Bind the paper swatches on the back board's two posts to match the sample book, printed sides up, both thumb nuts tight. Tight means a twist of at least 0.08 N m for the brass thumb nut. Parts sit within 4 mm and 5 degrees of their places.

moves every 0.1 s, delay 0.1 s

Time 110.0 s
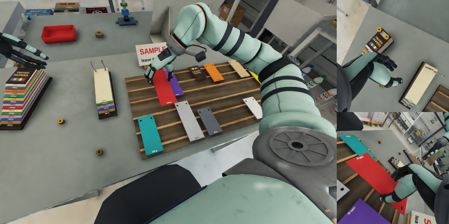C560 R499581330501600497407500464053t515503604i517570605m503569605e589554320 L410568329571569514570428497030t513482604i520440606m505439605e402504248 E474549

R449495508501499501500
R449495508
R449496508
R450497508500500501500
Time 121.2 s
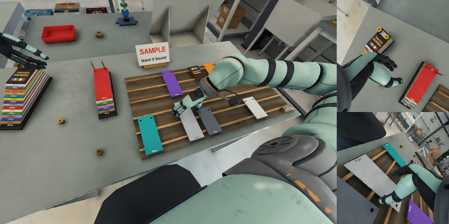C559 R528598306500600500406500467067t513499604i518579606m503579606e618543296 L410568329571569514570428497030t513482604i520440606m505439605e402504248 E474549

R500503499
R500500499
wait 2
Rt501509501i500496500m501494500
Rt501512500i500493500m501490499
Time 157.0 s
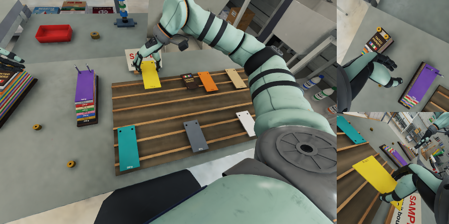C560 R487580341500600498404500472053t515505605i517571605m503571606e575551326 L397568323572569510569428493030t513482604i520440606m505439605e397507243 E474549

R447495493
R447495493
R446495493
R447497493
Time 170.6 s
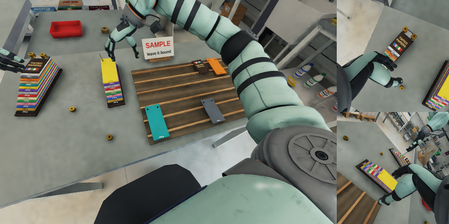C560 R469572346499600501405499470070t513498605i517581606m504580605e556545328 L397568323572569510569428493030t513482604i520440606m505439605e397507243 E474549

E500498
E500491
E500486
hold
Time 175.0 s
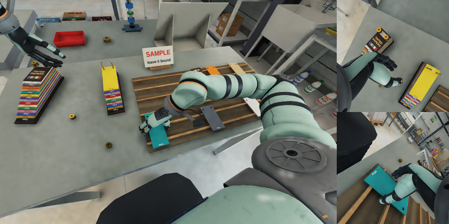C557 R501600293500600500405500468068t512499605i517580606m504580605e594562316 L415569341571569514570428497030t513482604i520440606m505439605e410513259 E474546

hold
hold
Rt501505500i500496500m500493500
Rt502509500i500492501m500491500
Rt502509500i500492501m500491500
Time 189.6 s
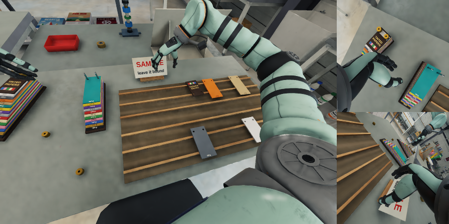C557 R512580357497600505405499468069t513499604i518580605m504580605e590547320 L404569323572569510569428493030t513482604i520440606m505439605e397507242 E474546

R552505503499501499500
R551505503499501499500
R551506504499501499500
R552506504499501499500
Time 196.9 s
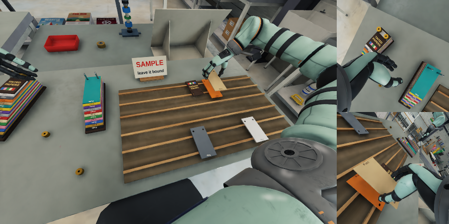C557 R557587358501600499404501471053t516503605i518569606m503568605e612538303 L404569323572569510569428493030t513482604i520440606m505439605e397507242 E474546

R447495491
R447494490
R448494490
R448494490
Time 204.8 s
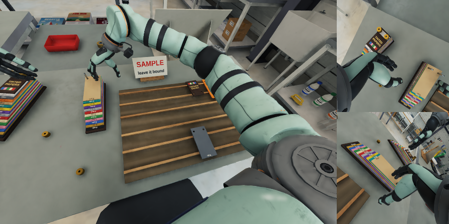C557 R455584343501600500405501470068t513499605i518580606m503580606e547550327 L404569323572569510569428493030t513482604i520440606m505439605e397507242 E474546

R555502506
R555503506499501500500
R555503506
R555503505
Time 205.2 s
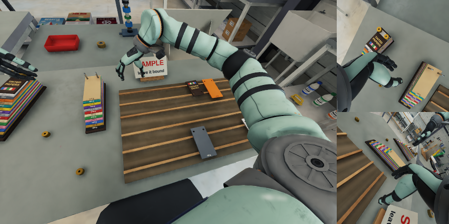C557 R476586346500600500404500471069t513499605i518580606m503580606e564551327 L404569323572569510569428493030t513482604i520440606m505439605e397507242 E474546

R555502505500501499500
R555503506
R554503506
R554503505
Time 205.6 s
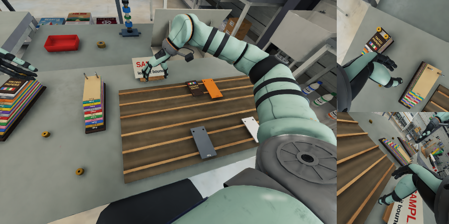C557 R503587350500600500404500472069t513499605i518580606m503580606e589550320 L404569323572569510569428493030t513482604i520440606m505439605e397507242 E474546

R555503505500501500500
R555503506
R554503505
R554503505
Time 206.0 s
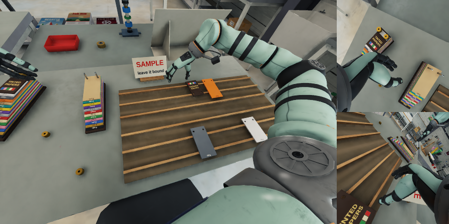C557 R527589353500600500404500473069t513499605i518580606m503580606e604545311 L404569323572569510569428493030t513482604i520440606m505439605e397507242 E474546

R554503505500501499500
R554504505
R550506505
R544508504
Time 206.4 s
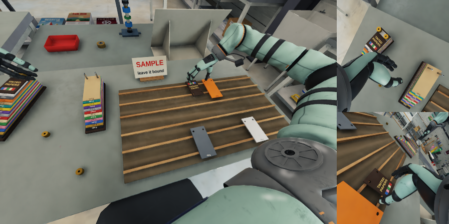C557 R548591355500600500403500474069t513499605i518580606m503580606e611541304 L404569323572569510569428493030t513482604i520440606m505439605e397507242 E474546

R533508503
R521506501
R510503499
R503500498
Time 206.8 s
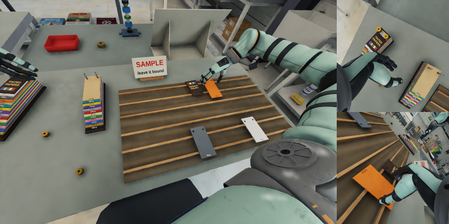C557 R563595357500600500403500474069t513499605i518580606m503580606e614539300 L404569323572569510569428493030t513482604i520440606m505439605e397507243 E474546

R500498499500501500500
hold
hold
hold
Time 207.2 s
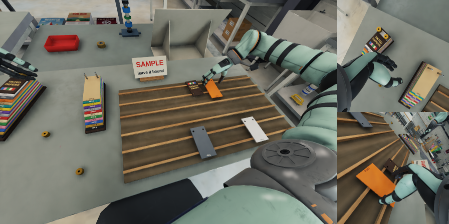C557 R563596358500600500403500475069t513499605i518580606m503580606e614539300 L404569323572569510569428493030t513482604i520440606m505439605e397507243 E474546

hold
R499498498
R498498498
R498498498
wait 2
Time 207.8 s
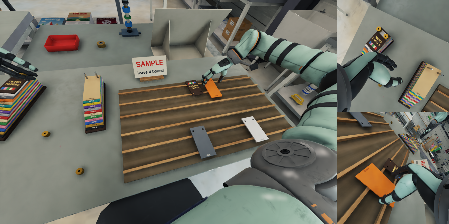C557 R563595357500600500403500475069t513499605i518580606m503580606e614539300 L404569323572569510569428493030t513482604i520440606m505439605e397507243 E474546

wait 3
R500503498
R500508498500499500500
R500509498
R500507498
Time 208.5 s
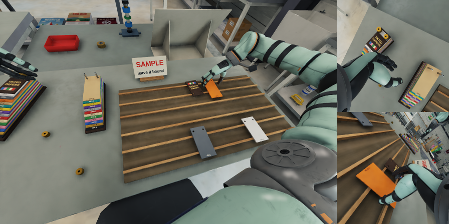C557 R563598357500600500403500474069t513499605i518580606m503580606e614540301 L404569323572569510569428493030t513482604i520440606m505439605e397507243 E474546

R500503498
hold
hold
Rt501507500i500497500m500494500
Rt501511500i500493501m500490500
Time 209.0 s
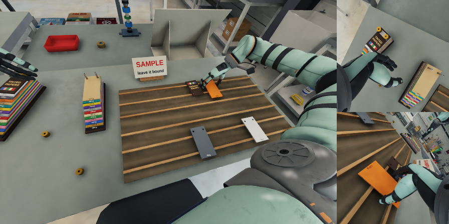C557 R563600357500600500403500474068t513499605i518580606m503579606e614541301 L404569323572569510569428493030t513482604i520440606m505439605e397507243 E474546

Rt501510500i500493501m500491500
Ri500494500m500493500
Rt501510500m500491499
Ri501497500m500491499
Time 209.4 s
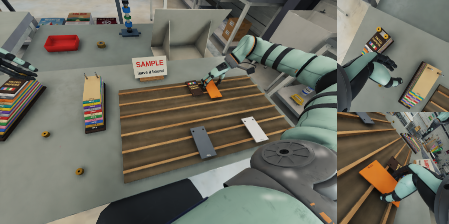C557 R563600357500600500403500474055t514505605i517573606m503572606e614541301 L404569323572569510569428493030t513482604i520440606m505439605e397507243 E474546

Rt500511500i501495500
Rt500511499i501494499
hold
Ri500495500
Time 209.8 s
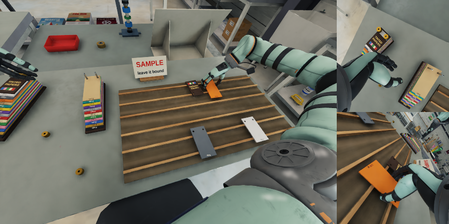C557 R563600357500600500403500474054t515505605i518572606m503571606e614541301 L404569323572569510569428493030t513482604i520440606m505439605e397507243 E474546

hold
hold
R499492499
R498485498
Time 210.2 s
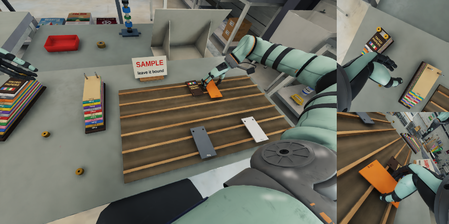C557 R563600357500600500403500474054t515505604i518572606m503571606e614541301 L404569323572569510569428493030t513482604i520440606m505439605e397507243 E474546

R490478497
R480475495
R466480494500499500500
R455487492
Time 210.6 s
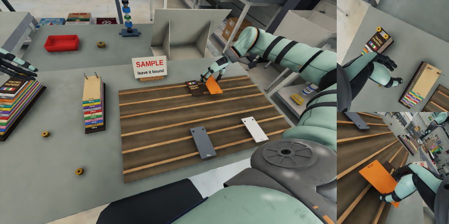C557 R557591356500600500403500474054t515505604i518572606m503571606e612539302 L404569323572569510570428493030t513482604i520440606m505439605e397507243 E474546

R450491492
R448492491
R448492491
R449492491500499501500
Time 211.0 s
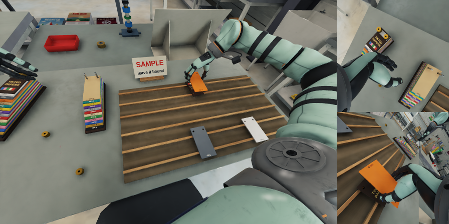C557 R537588353501600500404501473054t515505604i518572606m503571606e607543308 L404569323572569510569428493030t513482604i520440606m505439605e397507242 E474546

R449493490
R448493490
R448493491
R449493491500499500500
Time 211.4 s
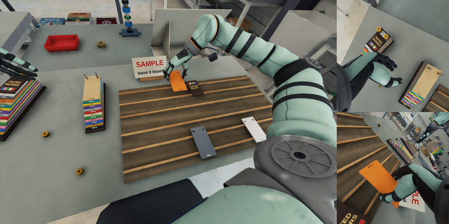C557 R514585350501600499404500472054t515505604i518572606m503571606e595548317 L404569323572569510570428493030t513482604i520440606m505439605e397507242 E474546

R449493491
R449493492
R449493492
R449493491
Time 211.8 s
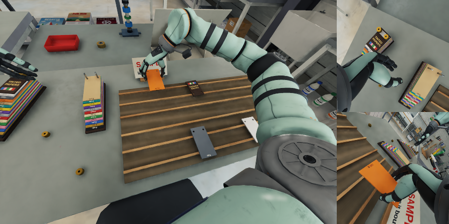C557 R489583346501600499404501471054t515505604i518572606m503571606e573550326 L404569323572569510569428493030t513482604i520440606m505439605e397507242 E474546

R449493491
R449493491500499501500
R449494492
R449495492
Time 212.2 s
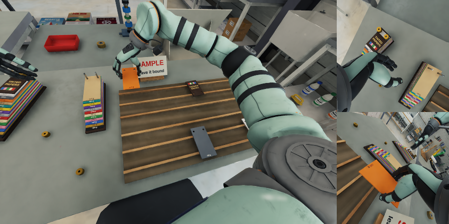C557 R468580342501600498404501470054t515505604i518572606m503571606e557549328 L404569323572569510569428493030t513482604i520440606m505439605e397507242 E474546

R450497492
R452500492
R458502493
R466503494
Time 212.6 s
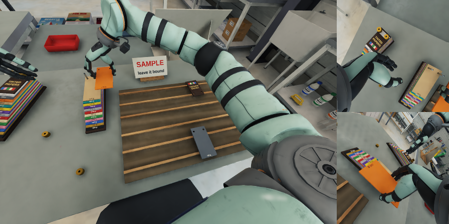C557 R446580339501600498405501470054t515505604i518572606m503571606e535547325 L404569323572569510569428493030t513482604i520440606m505439605e397507242 E474546

R476503496501500501500
R485502497
R493500499
hold
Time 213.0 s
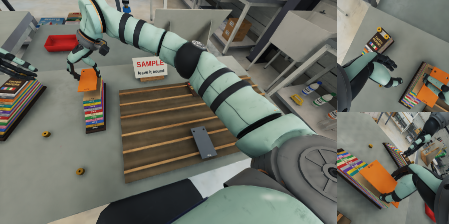C557 R433581337501600499405500470054t515505604i518572606m503571606e521546319 L404569323572569510569428493030t513482604i520440606m505439605e397507242 E474546

hold
hold
hold
hold
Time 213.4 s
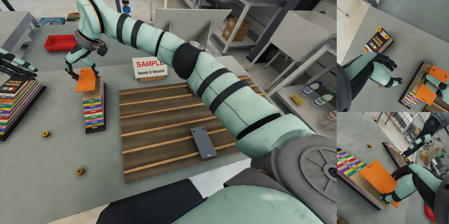C557 R433581337501600499405500470054t515505604i518572606m503571606e521546319 L404569323572569510569428493030t513482604i520440606m505439605e397507242 E474546

R504498499
hold
hold
hold
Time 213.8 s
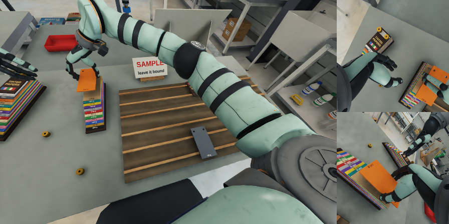C557 R433581337500600499405500470054t515505604i518572606m503571606e522546320 L404569323572569510569428493030t513482604i520440606m505439605e397507242 E474546

hold
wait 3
R502501499502500501500
R503503499503500501500
R503503499502499501500
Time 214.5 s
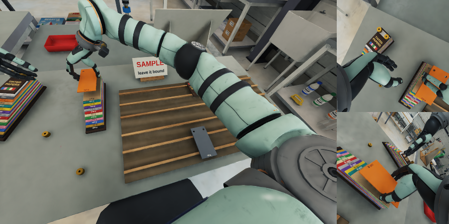C557 R434582337500600501405500470054t515505604i518572606m503571606e523546320 L404569323572569510569428493030t513482604i520440606m505439605e397507242 E474546

R502504499
R501504498
R501503498
R502502499
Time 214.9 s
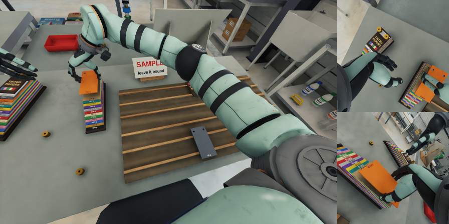C557 R434585337499600502405500469054t515505604i518572606m503571606e524548320 L404569323572569510569428493030t513482604i520440606m505439605e397507242 E474546

R502501499
hold
hold
hold
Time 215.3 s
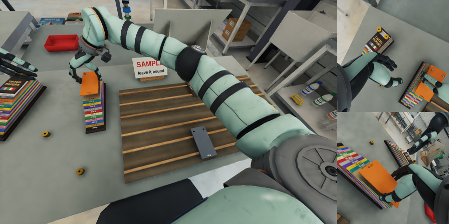C557 R434585337499600502405500469054t515505604i518572606m503571606e524549320 L404569323572569510569428493030t513482604i520440606m505439605e397507242 E474546

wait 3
R501499499
R501501499
R501506499
R502510499
R502508499
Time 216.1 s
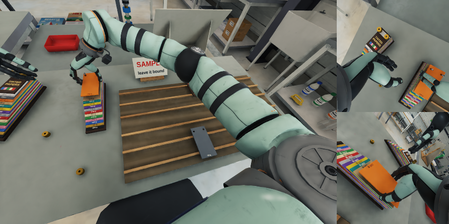C557 R434588337499600502405500469054t515505604i518572606m503571606e524550320 L404569323572569510569428493030t513482604i520440606m505439605e397507242 E474546

R502503499
hold
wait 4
Rt500506500i500498500m500496500
Rt500499500i500499500m500499500
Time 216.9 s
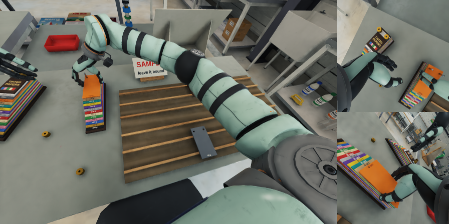C557 R434590337499600502405500469054t515505604i518572606m503571606e524551320 L404569323572569510569428493030t513482604i520440606m505439605e397507242 E474546

Ri500501500m500501500
Rt500499500i500502500m500502500
Rt500499500i500503500m500503500
Rt500498500i500503500m500503500
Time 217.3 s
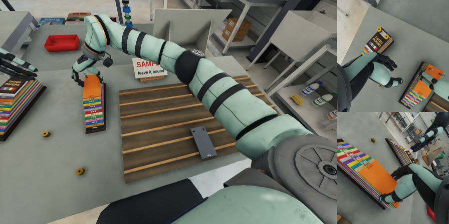C557 R434590337499600502405500469057t515503604i518573606m503572606e524551320 L404569323572569510569428493030t513482604i520440606m505439605e397507242 E474546

Rt499494500i500507500m500508500
Rt498495500m500507499
Ri499503499
hold
